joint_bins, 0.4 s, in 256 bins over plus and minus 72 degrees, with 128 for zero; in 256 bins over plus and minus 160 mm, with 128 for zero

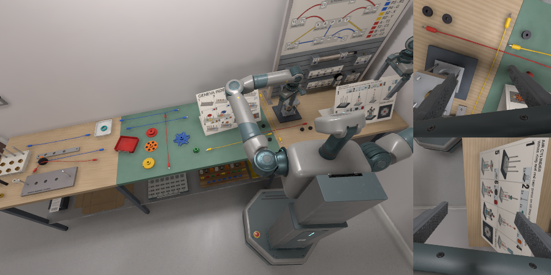R joints 153 63 -129 99 -62 105 -59, 484 -472 347, 0 0 -100, 100 0 0, 128. L joints 100 18 -85 104 -78 96 -58, 532 8 175, 0 0 -100, -57 82 1, 101. Torso joints 604. Base. Camera -378 445 1192, 58 6 -82, -2 -100 -8

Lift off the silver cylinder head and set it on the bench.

128 128 128 128 128 128 128 255 129 111 128 91 125 132 77 225 126 128 128 128
